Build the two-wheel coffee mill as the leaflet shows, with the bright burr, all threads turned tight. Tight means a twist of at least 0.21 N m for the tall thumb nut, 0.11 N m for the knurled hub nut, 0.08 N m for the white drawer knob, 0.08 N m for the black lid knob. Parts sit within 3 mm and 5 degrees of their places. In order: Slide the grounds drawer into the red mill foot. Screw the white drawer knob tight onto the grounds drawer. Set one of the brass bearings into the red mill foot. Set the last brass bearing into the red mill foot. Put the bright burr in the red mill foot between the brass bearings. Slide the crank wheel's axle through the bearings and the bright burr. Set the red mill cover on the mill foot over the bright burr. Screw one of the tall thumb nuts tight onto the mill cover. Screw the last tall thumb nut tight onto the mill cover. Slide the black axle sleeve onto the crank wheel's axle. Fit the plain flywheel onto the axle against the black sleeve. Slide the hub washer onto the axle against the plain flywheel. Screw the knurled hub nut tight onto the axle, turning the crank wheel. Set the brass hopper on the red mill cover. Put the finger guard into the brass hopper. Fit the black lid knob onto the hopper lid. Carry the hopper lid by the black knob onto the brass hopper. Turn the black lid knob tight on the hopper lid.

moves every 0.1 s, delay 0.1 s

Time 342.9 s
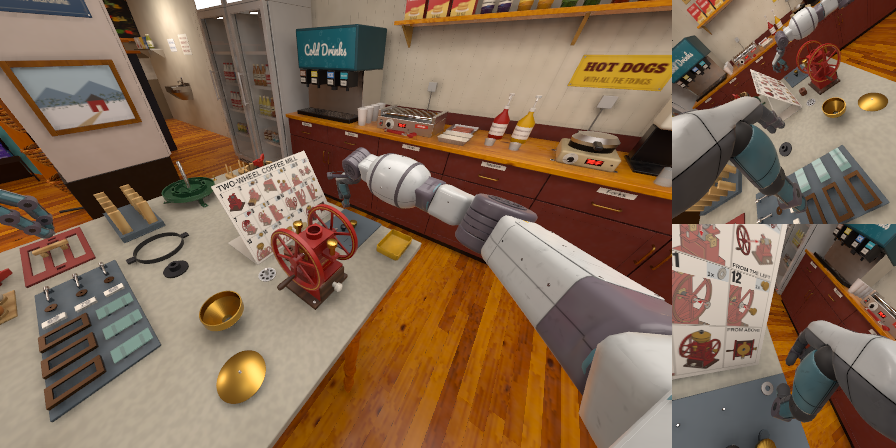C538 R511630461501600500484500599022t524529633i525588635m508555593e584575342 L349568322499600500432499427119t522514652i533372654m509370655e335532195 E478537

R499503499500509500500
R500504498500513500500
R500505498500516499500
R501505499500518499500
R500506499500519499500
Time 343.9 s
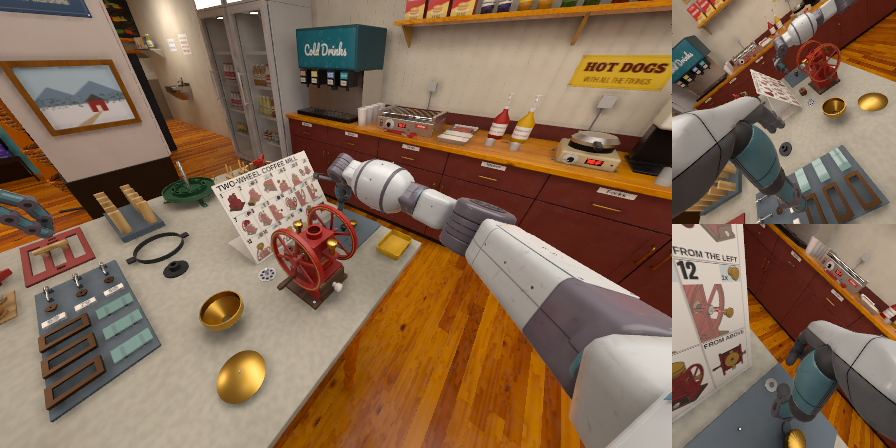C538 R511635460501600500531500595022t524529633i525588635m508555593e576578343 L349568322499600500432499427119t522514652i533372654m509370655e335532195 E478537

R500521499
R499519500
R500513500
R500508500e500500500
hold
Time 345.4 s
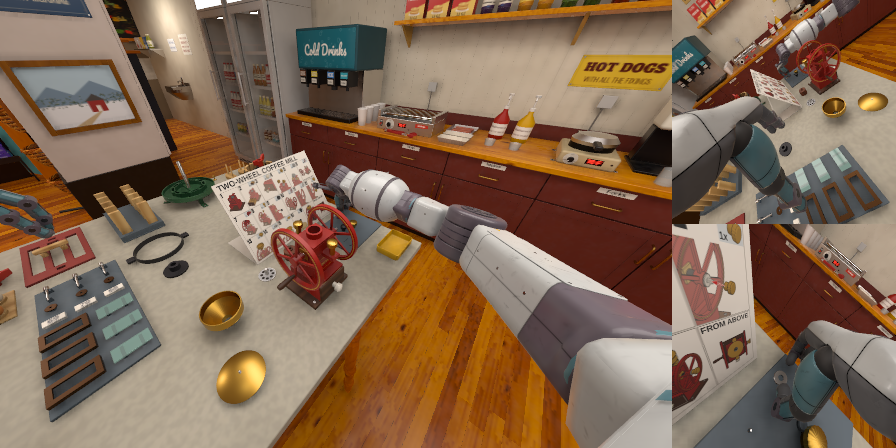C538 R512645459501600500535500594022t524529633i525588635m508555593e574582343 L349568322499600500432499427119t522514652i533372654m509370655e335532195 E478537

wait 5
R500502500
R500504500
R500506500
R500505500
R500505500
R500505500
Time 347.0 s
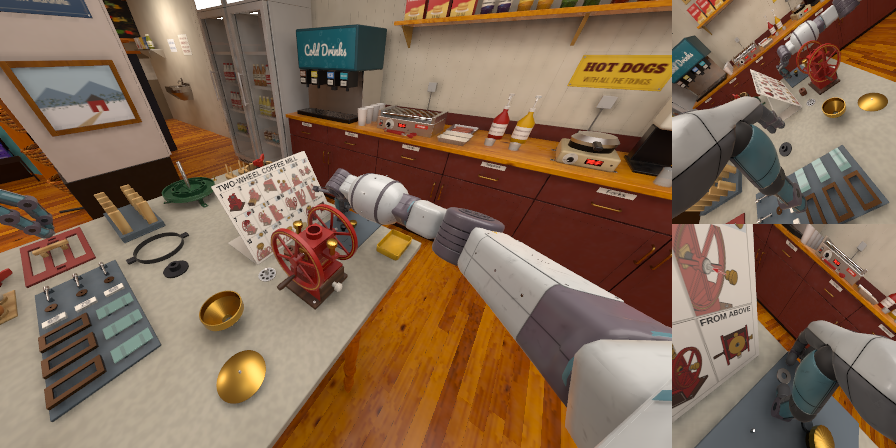C538 R512648460501600500535499594022t524529633i525588635m508555593e573583342 L349568322499600500432499427119t522514652i533372654m509370655e335532195 E478537

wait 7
Rt501501500i500499500
Rt500505500i500495500
hold
Rt500504500i501495500
Ri500495500
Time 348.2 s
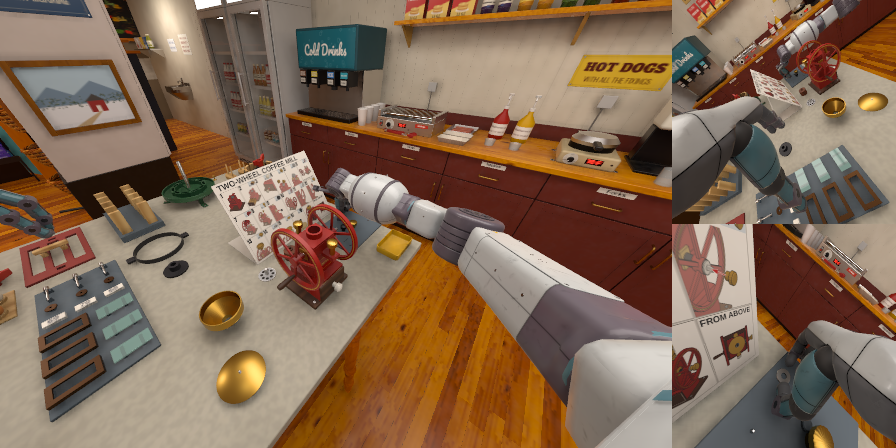C538 R512648460501600500535500594016t524533633i525584635m508555593e573583342 L349568322499600500432499427119t522514652i533372654m509370655e335532195 E478537

Rt500501500i500495500
Rt500501500i500495500
Rt500502500i500495500
Rt500503500i500495500
Rt500504500i500495500
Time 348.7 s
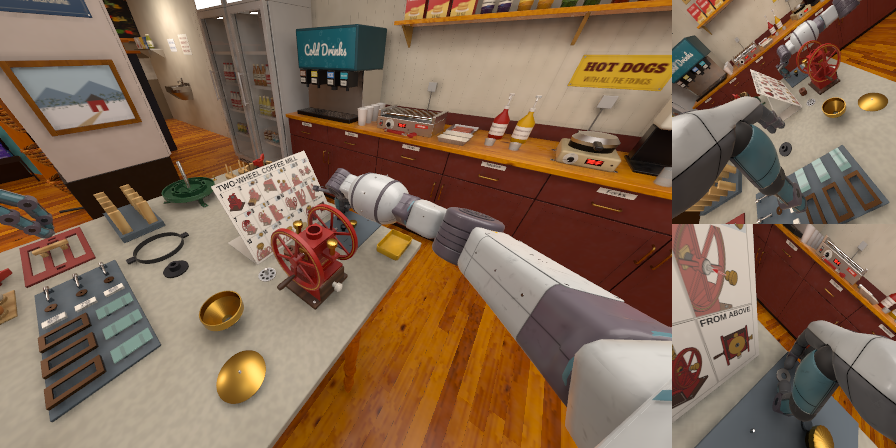C538 R512648460501600500535500594010t524536633i526577635m508555593e573583342 L349568322499600500432499427119t522514652i533372654m509370655e335532195 E478537

Rt500500499i500499499
R500501499t500502498i500497498m500500498
Ri501497498m500499496
R500501500t501504499i501496499
Rm500500496
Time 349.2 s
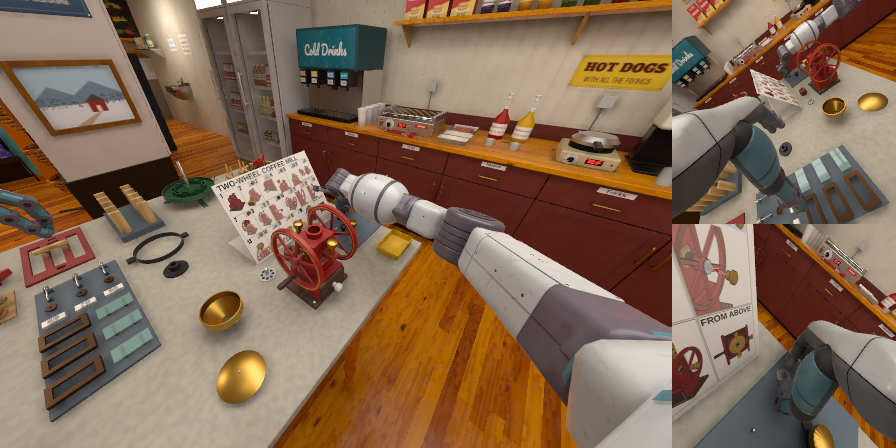C538 R512648459501600500535500594009t524536633i526577635m508554590e573583342 L349568322499600500432499427119t522514652i533372654m509370655e335532195 E478537

Rm500500496
Rm501500496
Rm501500496
hold
Rm500500497
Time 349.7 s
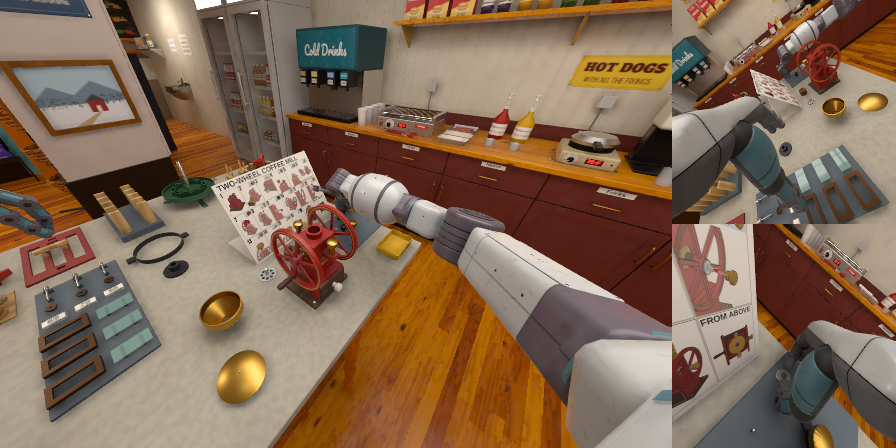C538 R512648460501600500535500594009t524536633i527577635m509554584e573583342 L349568322499600500432499427119t522514652i533372654m509370655e335532195 E478537

hold
Rm500501498
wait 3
R500500500
R500493500
R500484499
R501472492497497505500
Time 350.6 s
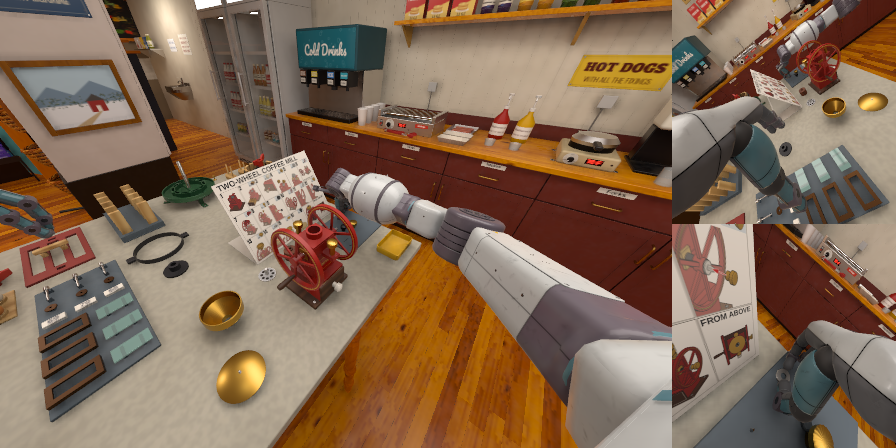C538 R512647459501600500535500594010t524536634i527576636m509555581e573583342 L349568322499600500432499427119t522514652i533372654m509370655e335532195 E478537

R502466482493494512500
R504465470488491521500
R504468460485489528500e554499485
R505470455482487532500
R504469454482486533500
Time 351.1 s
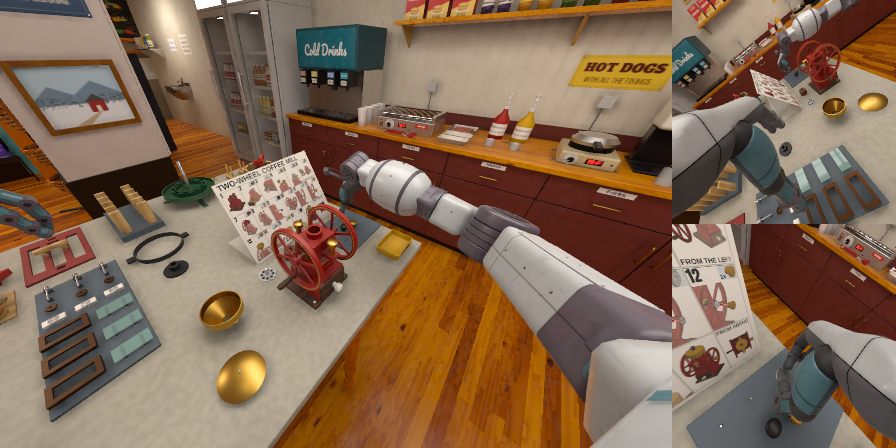C538 R511632448477596486522519596010t525536634i527576636m509555581e590581339 L349568322500600500432500427119t522514652i533372654m509370655e335532195 E478537

R503470454481486533500
R502471454481486533500
R501473454481486534500
R501477453481485534500
R500484451481485533500
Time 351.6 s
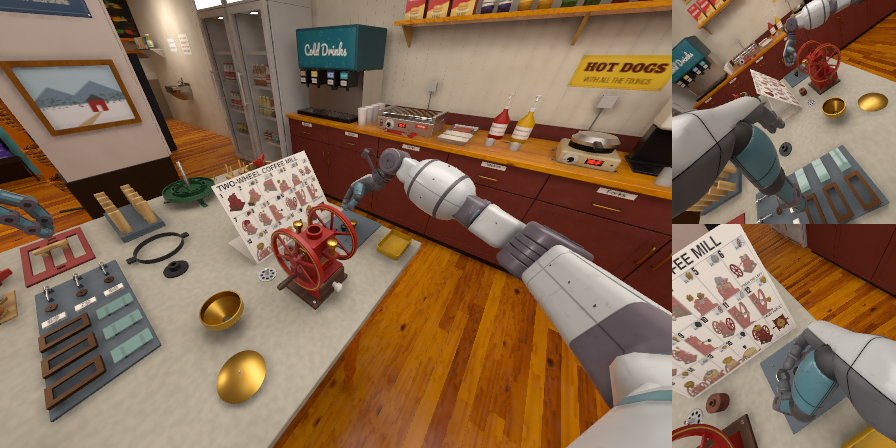C538 R510617423439564452481546587010t525536634i527576636m509555581e608587328 L349568322500600500432500427119t522514652i533372654m509370655e335532195 E478537

R499491449481486533500e506533479
R497499447482486532500
R495503447483487529500
R489503455488491520500
R486502467493496511500
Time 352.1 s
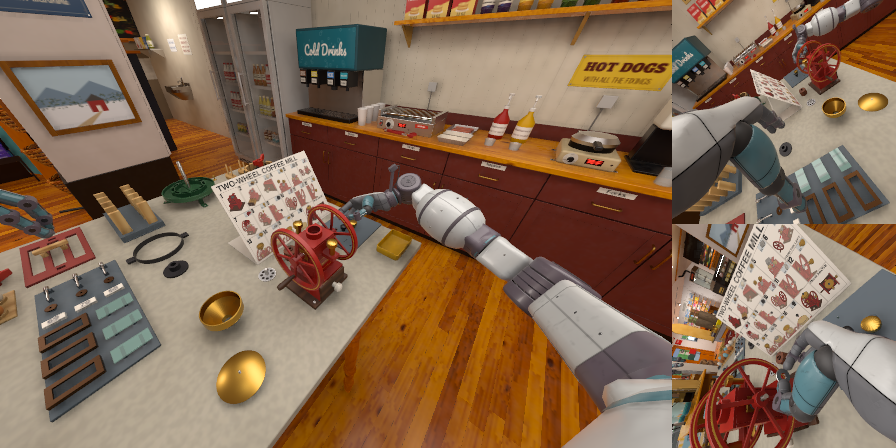C538 R508611397434512426437545563010t525536634i527576636m509555581e611604317 L349568322499600500432500427119t522514652i533372654m509370655e335532195 E478537

R489499482
R495501493
hold
R500501501500499500500
hold
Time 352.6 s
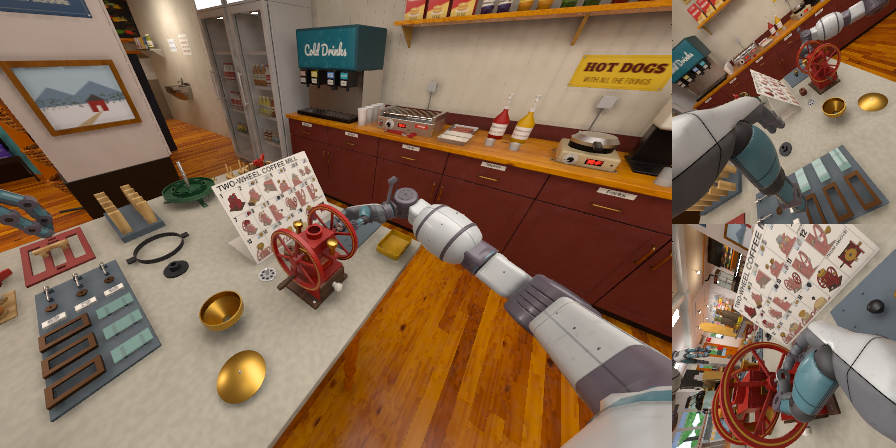C538 R504611388436501423431542559010t525536634i527576636m509555581e611609313 L349568322499600500432499427119t522514652i533372654m509370655e335532195 E478537

hold
hold
hold
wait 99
R499500499
R499500498
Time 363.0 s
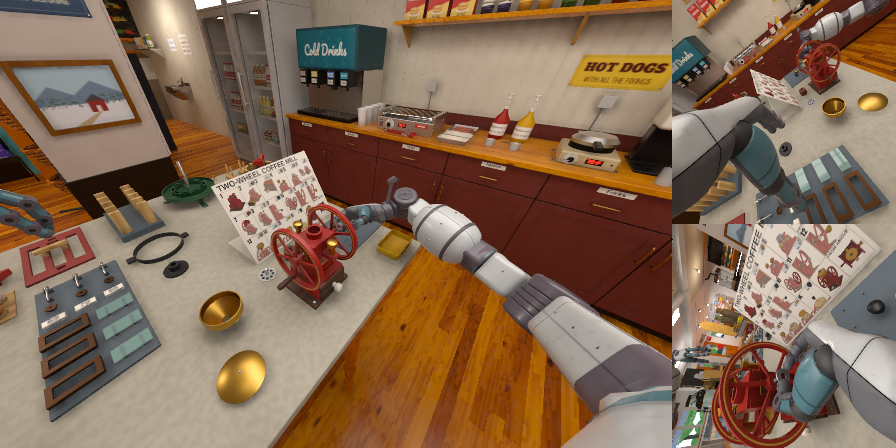C538 R504611388436501423430542558010t525536634i527576636m509555581e611609313 L349568322499600500432499427119t522514652i533372654m509370655e335532195 E478537

R498500497500501500500
R497499496
R496500496
R496500496
R496500496
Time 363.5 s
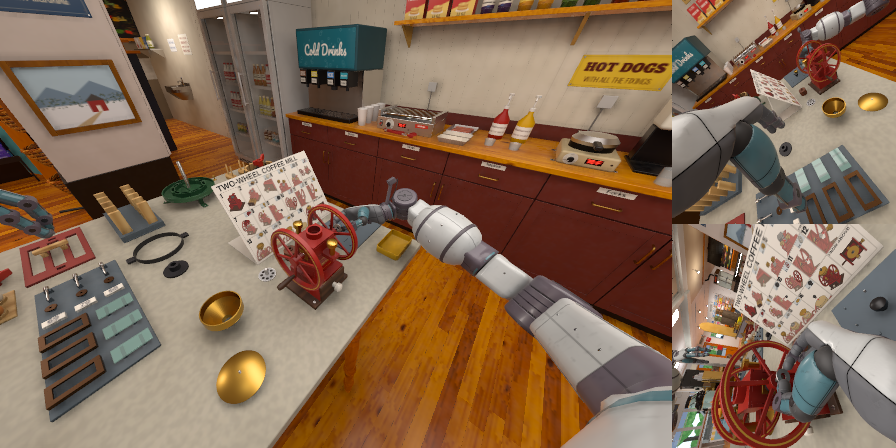C538 R503611386436501424431542559010t525536634i527576636m509555581e611610312 L349568322499600500432499427119t522514652i533372654m509370655e335532195 E478537

R496499495
R496500495
R497500495
R497500495t500502499i500497498
R497500495m500500502
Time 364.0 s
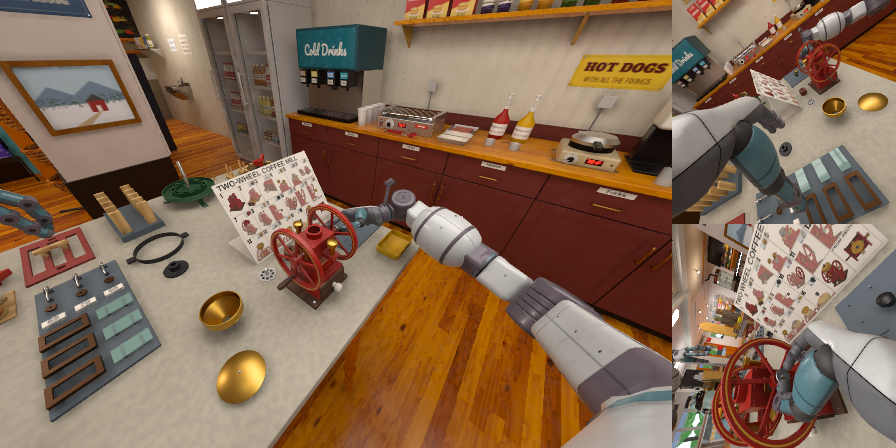C538 R501611384436501424431542559010t525536634i527576636m509555581e612610311 L349568322499600500432499427119t522514652i533372654m509370655e335532195 E478537

R496500495
R496500496m500500503
hold
R500500500
hold
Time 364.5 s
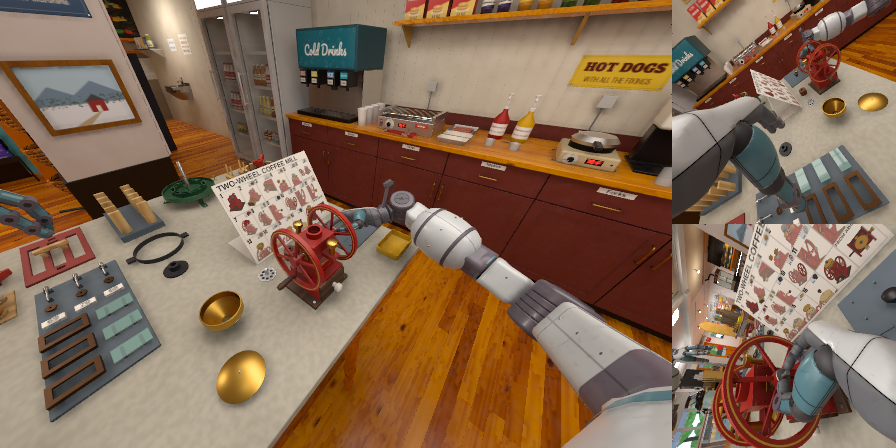C538 R499611382436501424431542559010t524536633i526576635m509555584e612611310 L349568322499600500432499427119t522514652i533372654m509370655e335532195 E478537

hold
hold
hold
hold
hold
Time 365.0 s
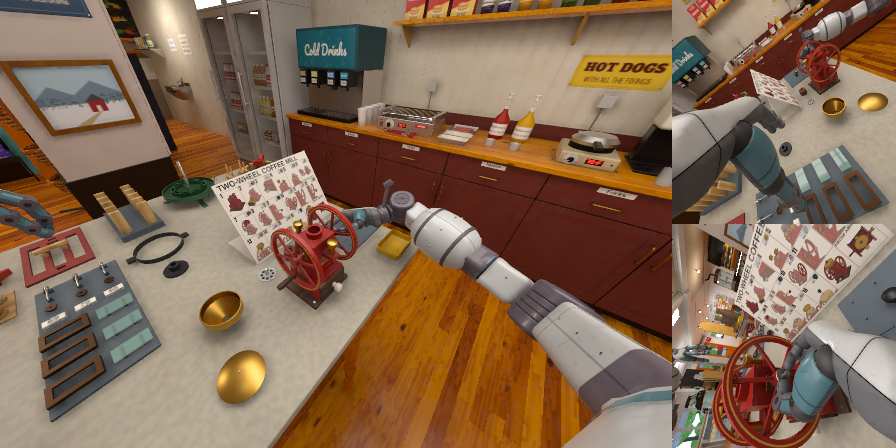C538 R499611382436501423431542559010t524536634i526576635m509555584e612611310 L349568322499600500432499427119t522514652i533372654m509370655e335532195 E478537

hold
hold
hold
Rm500499501
Rt500501500i500499500
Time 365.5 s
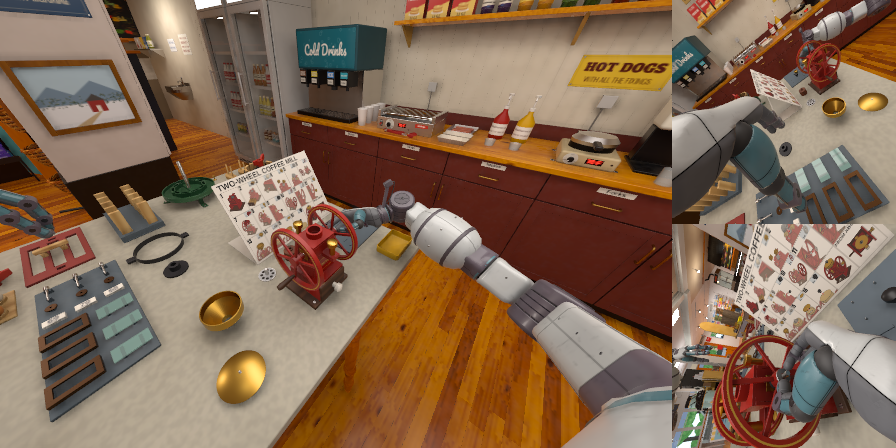C538 R499611382436501424431542559010t524536634i526576635m509555584e612611310 L349568322499600500432499427119t522514652i533372654m509370655e335532195 E478537

R500500500499500500500t500499500i500501500m500501500
Rm500501499
R500500500500500500500t500499500
Rt500498500i500502500
Rt500498500i500502500
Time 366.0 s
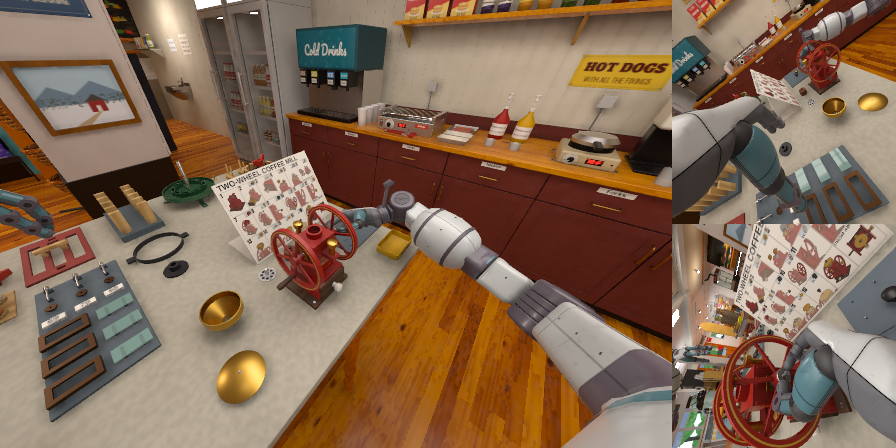C538 R499611382436501423431543558011t524535634i526577635m509555584e612611310 L349568322499600500432499427119t522514652i533372654m509370655e335532195 E478537

Rt500495500i499506500m500500501
Rt500495500i499508500m500499505
Rt500497500m499499506
Rm499499506
hold
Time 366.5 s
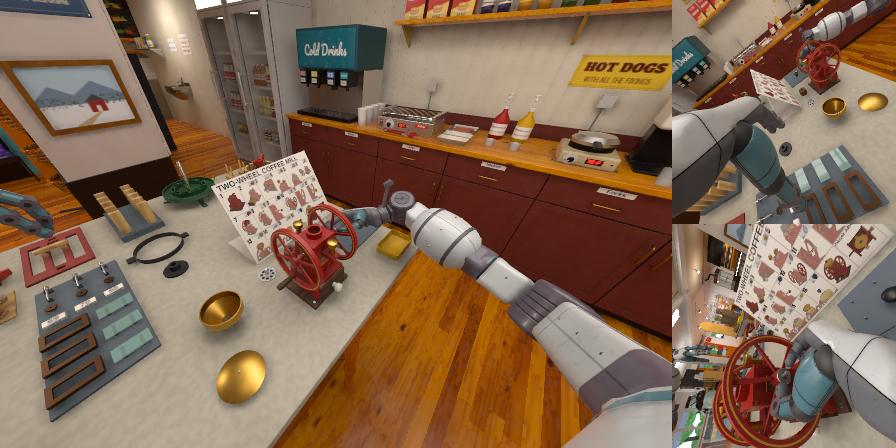C538 R499611382436501424431542559021t524529633i525586635m509554589e612611310 L349568322499600500432499427119t522514652i533372654m509370655e335532195 E478537

Rm500500502
Rm500500502
R505500506
R513499516
R518493523
R518486523
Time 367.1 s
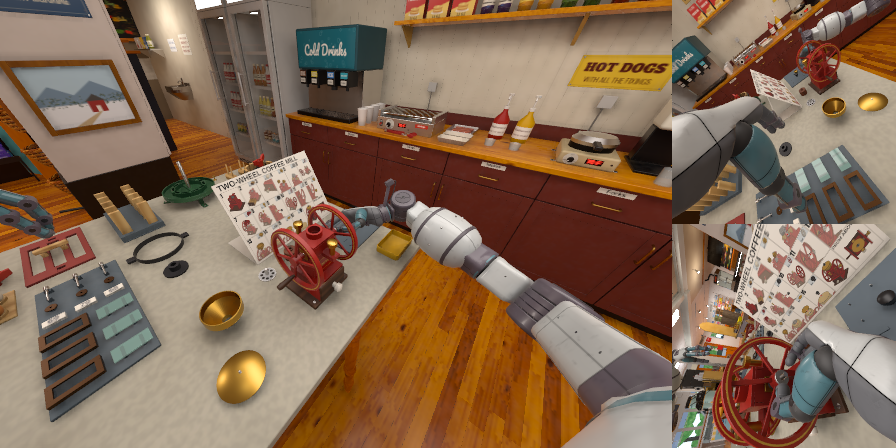C538 R503610386436501424431542559020t524529633i525586635m508554593e611609312 L349568322499600500432499427119t522514652i533372654m509370655e335532195 E478537

R513484517
hold
hold
hold
hold
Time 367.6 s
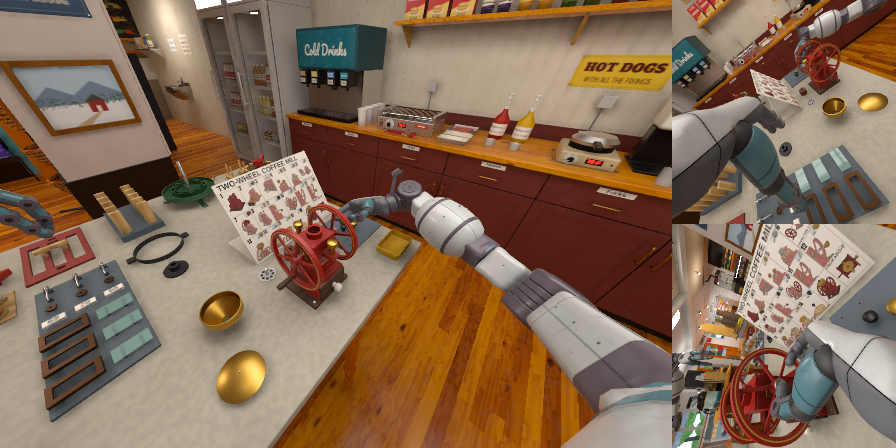C538 R507606392436501424431542559020t524529633i525586635m508554593e610607315 L349568322499600500432499427119t522514652i533372654m509370655e335532195 E478537

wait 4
Rt500499502i500503504m500500502
Rt500491512i500513514m499503518
Rt500478519i501529519m498521544
Rt499466516i506536513m500560556
Rt500467507i508528504m502570541
